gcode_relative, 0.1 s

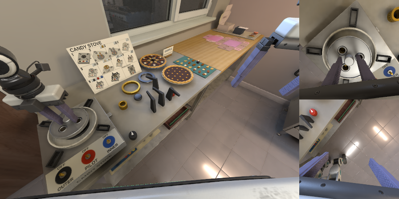R 360 -370 282, 0 0 -100, -34 -94 0, 128. L 377 320 126, 0 0 -100, 12 -99 0, 44. Base. Camera 148 -5 494, 65 -5 -76, -7 -100 0

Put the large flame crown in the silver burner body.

T2 G91 G1 X0.1 Y0.0 Z9.1
